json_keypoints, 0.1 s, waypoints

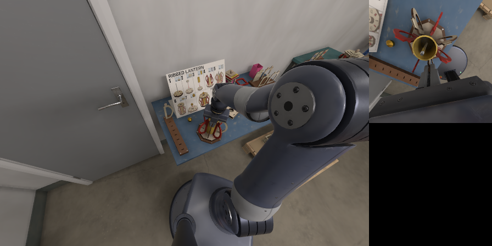R 398 164 165, 0 0 -100, 0 -100 0, 4. Base. Camera 7 179 716, 52 19 -83, 35 -94 0
{"arm": {"points": [398.0, 164.3, 284.6, 397.5, 175.9, 164.6, 397.6, 152.4, 164.6]}, "base": [0.0, 0.0, 0.000]}

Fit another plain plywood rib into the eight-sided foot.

{"arm": {"points": [397.9, 163.7, 274.5, 397.5, 174.0, 154.6, 397.7, 154.0, 154.5]}, "base": [-0.4, 0.2, -0.001]}
